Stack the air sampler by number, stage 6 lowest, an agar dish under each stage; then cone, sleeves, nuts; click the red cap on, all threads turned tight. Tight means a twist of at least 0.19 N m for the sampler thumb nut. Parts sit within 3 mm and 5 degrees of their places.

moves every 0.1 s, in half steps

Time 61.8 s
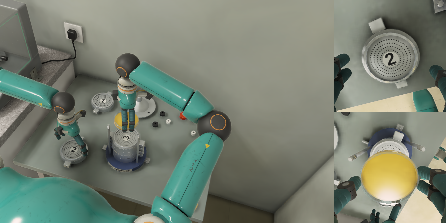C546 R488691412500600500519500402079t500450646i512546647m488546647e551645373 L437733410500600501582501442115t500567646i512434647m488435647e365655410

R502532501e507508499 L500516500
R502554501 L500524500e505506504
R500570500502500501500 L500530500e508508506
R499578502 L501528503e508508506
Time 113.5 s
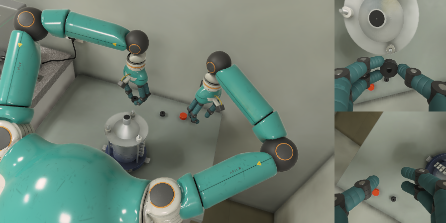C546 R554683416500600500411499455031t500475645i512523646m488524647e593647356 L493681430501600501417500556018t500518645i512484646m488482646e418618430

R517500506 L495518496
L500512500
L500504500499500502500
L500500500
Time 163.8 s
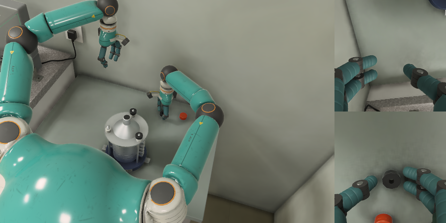C546 R524744469499600500480500598035t500473645i512525647m488526647e556669403 L463682479499600500458500409037t500528646i512473646m488474646e400644445

Rt500511500m500488500
Rt500502499i500497499m500498499
Rt500506498i500495498m500496499
Rt500511496i500492497m500493497
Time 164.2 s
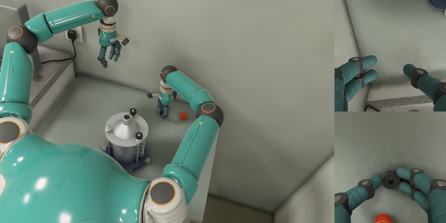C546 R524744469499600500480500598020t500480645i512517646m488518646e556669403 L463682479499600500458500409037t500528646i512473646m488474646e400644445

R500498500t500514495i500490497m500490497
R500486500
R500468500i500490497m500490497
R498438499500498500500t500511496e499460497
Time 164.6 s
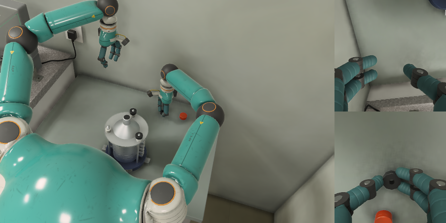C546 R524740469499600500480500598016t500483645i512516646m488517646e556667403 L463682479499600500458500409037t500528646i512473646m488474646e400644445

R496414498500494500500
R494396495500488500500
R492392490498480499500
R487390485498470499500
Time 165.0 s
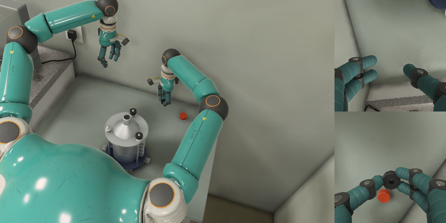C546 R523720468499600500471500596016t500483645i512515647m488517646e556656401 L463682479499600500458500409037t500528646i512473646m488474646e400644445

R481392478500458500500e497444488
R474396471500442500500e497444483
R466402463500428500500e495452487
R461418454498412499500e498462486
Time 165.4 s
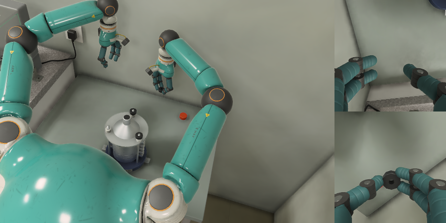C546 R517698462500600500435500576016t500483645i512515647m488517646e556645398 L463682479499600500458500409037t500528646i512473646m488474646e400644445

R457426450498400499500e497466488
R454444446498394499500e500478489
R454460446500394500500e501484494
R453474448500394500500e502492495
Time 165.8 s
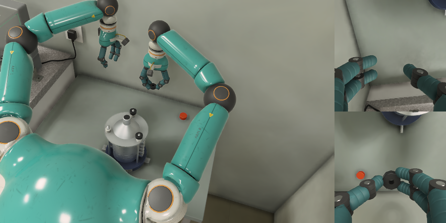C546 R508685451500600500401500511016t500483645i512515647m488517646e556640395 L463682479499600500458500409037t500528646i512473646m488474646e400644445

R453482448498394499500e501498498
R454490446498394499500e499502502
R454494446497394501500e498506504
R454498446497394501500e495508506
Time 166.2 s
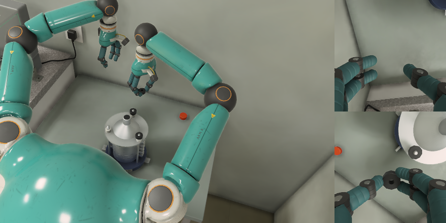C546 R498682439501600500422500437016t500483645i512515647m488517646e556640395 L463682479499600500458500409037t500528646i512473646m488474646e400644445

R453496448499394502500e493504506
R453496448500394500500e488494503
R454498446498394499500e486490502
R452498446498394499500e481496507
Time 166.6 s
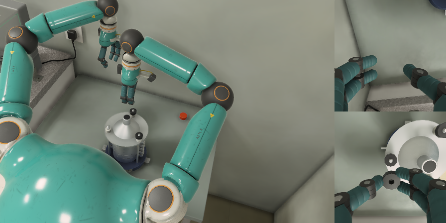C546 R488681427500600500490500400016t500483645i512515647m488517646e554639396 L463682479499600500458500409037t500528646i512473646m488474646e400644445

R452498446499394502500e481508513
R454502446497394501500e478500510
R455502449498394499500e475490506
R455506449500400500500e473502512
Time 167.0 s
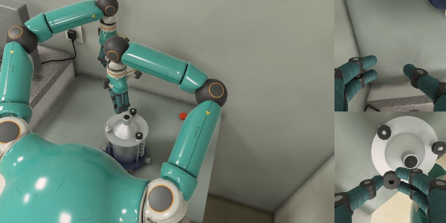C546 R478681416500600500563500423016t500483645i512515647m488517646e549638398 L463682479499600500458500409037t500528646i512473646m488474646e400644445

R460510453499410502500e473514516
R473514468497434501500
R484514482498460499500
R493510492500480500500
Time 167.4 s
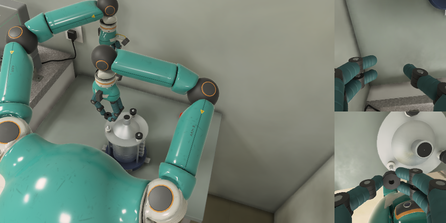C546 R472684408500600499593500463016t500483645i512515647m488517646e544641401 L463682479499600500458500409037t500528646i512473646m488474646e400644445

R497504497
hold
hold
R502512501t500511496m500490496
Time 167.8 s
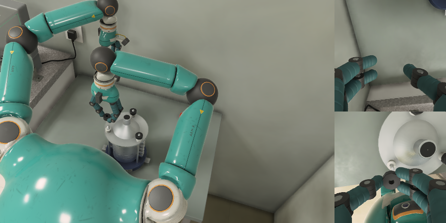C546 R471684408500600500594500466016t500483645i512515647m488517646e544642401 L463682479499600500458500409037t500528646i512473646m488474646e400644445

R503524499499502502500
R503536499
R503538499
R500536500
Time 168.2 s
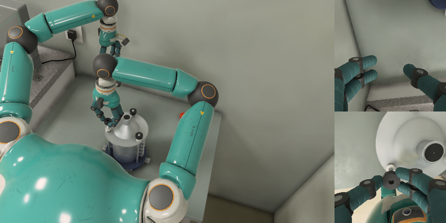C546 R472691408499600499594501465016t500482645i512515646m488516646e545646403 L463682479499600500458500409037t500528646i512473646m488474646e400644445

R500530500e501510503
R500526500
R500522500
R500516500
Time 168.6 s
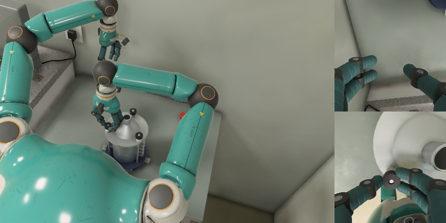C546 R472697408499600499594501465016t500482645i512515646m488516646e546649403 L463682479499600500458500409037t500528646i512473646m488474646e400644445

hold
hold
R500504500499526497500
R500504500500558496500
